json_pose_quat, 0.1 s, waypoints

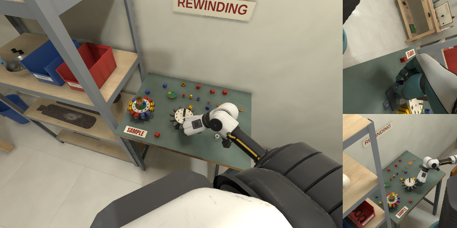R 331 -251 881, 34 -7 -94, 19 98 0, 0, tips 16 36 123, 17 56 124, 6 44 73, -10 40 65, -22 39 59. Base. Head -25 55. Camera 55 -35 1529, 52 -24 -82, -42 -91 0
{"arm": {"position": [0.331, -0.251, 0.881], "rotation": [0.173, 0.094, 0.980, -0.017], "gripper": 0.000, "thumb": [0.016, 0.036, 0.123], "index": [0.017, 0.056, 0.124], "middle": [0.006, 0.044, 0.073], "ring": [-0.010, 0.040, 0.065], "little": [-0.022, 0.039, 0.059]}, "base": [0.000, 0.000, 0.000], "head": [-0.431, 0.965]}

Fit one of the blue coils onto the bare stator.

{"arm": {"position": [0.338, -0.252, 0.881], "rotation": [0.174, 0.090, 0.981, -0.017], "thumb": [0.016, 0.037, 0.122], "index": [0.016, 0.056, 0.124], "ring": [-0.010, 0.041, 0.065], "little": [-0.021, 0.039, 0.058]}, "head": [-0.414, 0.965]}
